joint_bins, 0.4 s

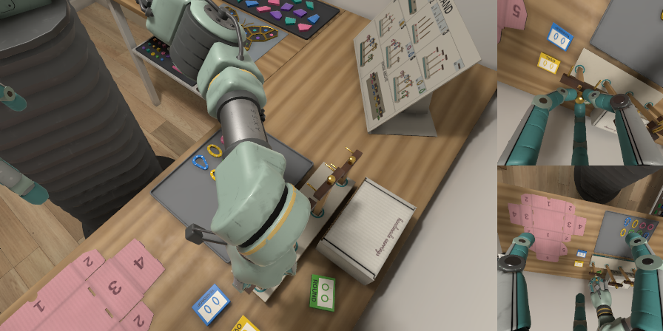R joints 106 10 -84 92 -116 122 132, 453 22 436, 0 0 -100, 0 100 0, 142, tips 0 -82 147, 71 41 147, -71 41 147. L joints 69 20 -54 48 97 -119 48, 651 246 190, 0 1 -100, -98 22 0, 11, tips 0 13 146, 12 -7 147, -12 -7 146. Torso joints 496. Base. Camera 742 191 690, -46 23 -86, 50 87 -3

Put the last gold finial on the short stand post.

128 128 128 128 128 128 128 255 128 128 128 128 128 128 128 128 128 125 128 129 127 125 134 123 0 128 128 128 128 128 128 128 128 128 128 128 128 128
